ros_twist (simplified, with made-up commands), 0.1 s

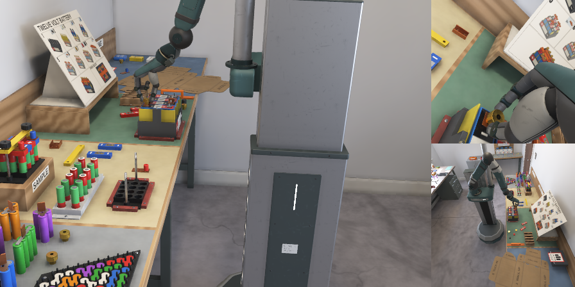R 143 478 954, 1 0 -100, 19 98 0, 8, tips 13 30 124, 17 61 126, 6 45 70. Base. Camera -1415 192 1431, 93 3 -37, 5 -100 4

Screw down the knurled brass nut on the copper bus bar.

twist: {linear: {x: 0.000, y: 0.000, z: 0.000}, angular: {x: 0.00, y: 0.00, z: 0.00}}
gripper: {position: 0.007}
thumb: {thumb_x: -0.014, thumb_y: -0.074, thumb_z: 0.019}
index: {index_x: -0.011, index_y: 0.073, index_z: 0.019}
middle: {middle_x: 0.000, middle_y: 0.000, middle_z: 0.000}
cmd_vel: {linear: {x: 0.000, y: 0.000}, angular: {z: 0.00}}
